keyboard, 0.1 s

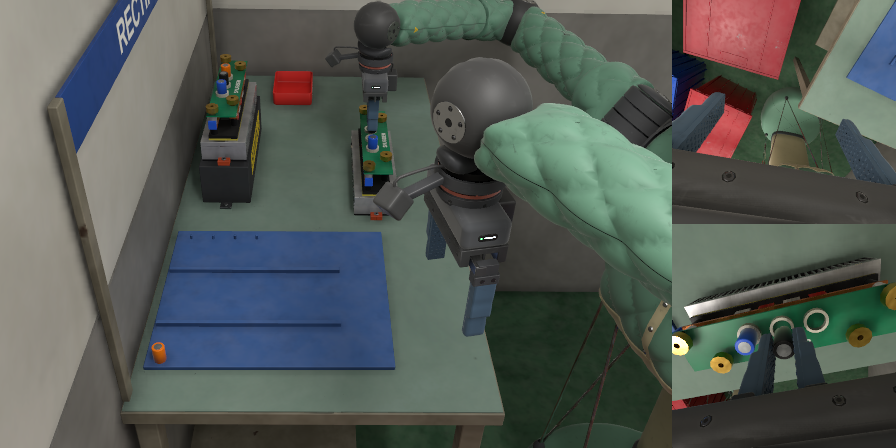R 88 732 1309, 0 100 0, -1 0 100, 18. L 134 507 560, 0 100 0, -21 0 98, 110. Base. Camera 876, 1 61 79, 100 -2 0

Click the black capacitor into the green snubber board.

R> s1 x18
